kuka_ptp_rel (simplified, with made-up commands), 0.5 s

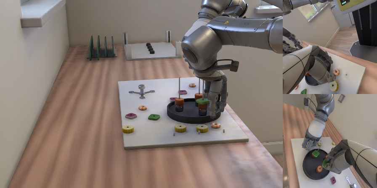R joints 98 67 -87 133 71 -53 61, 556 -81 155, -4 1 -100, 80 61 -2, 5, tips 17 40 134, 25 61 135, 7 61 135, -11 43 71. L joints 87 55 -78 108 128 -62 -59, 543 72 66, 0 0 -100, 50 87 0, 36, tips 14 -25 134, 26 -77 135, 7 -77 135, -11 -43 71. Torso joints 624. Base. Camera 824 1085 473, -7 -94 -32, -100 8 -3

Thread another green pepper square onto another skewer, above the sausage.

R: PTP_REL {A1 -6.01, A2 -1.67, A3 -1.59, A4 0.28, A5 -8.84, A6 0.81, A7 2.92}
R: GRIP(6.5)
R: SET_thumb({thumb_x 0.2, thumb_y 0.5, thumb_z -0.4})
R: SET_index({index_x -0.1, index_y 0.3, index_z -0.3})
R: SET_middle({middle_x -0.2, middle_y -0.2, middle_z -0.2})
R: SET_ring({ring_x 0.1, ring_y -0.1, ring_z -1.0})
L: PTP_REL {A1 -0.04, A2 -0.10, A3 0.01, A4 -0.24, A5 0.05, A6 -0.11, A7 -0.12}
